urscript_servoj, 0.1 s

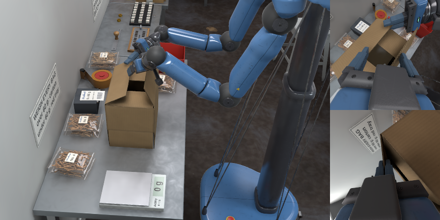R joints 3 9 90 60 -58 46, 632 -84 1080, 63 70 -34, -47 0 -88, 7. L joints -7 14 108 35 -92 -43, 563 31 1128, 34 -61 -72, -87 -49 1, 90. Torso joints 829. Base. Camera 390 1457 2112, 3 -76 -64, -100 -6 2
servoj([0.0598, 0.1573, 1.5751, 1.0479, -1.0193, 0.7953]) # right
rq_move(235) # right
servoj([-0.1178, 0.2434, 1.8909, 0.6029, -1.6111, -0.7501]) # left
rq_move(10) # left
set_torso([0.829])
set_base([0.000, 0.000, 0.0000])

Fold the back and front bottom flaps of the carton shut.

servoj([0.0613, 0.1576, 1.5712, 1.0516, -1.0227, 0.7881]) # right
rq_move(252) # right
servoj([-0.1196, 0.2741, 1.8029, 0.5924, -1.5576, -0.7771]) # left
rq_move(11) # left
set_base([0.000, 0.000, -0.0002])
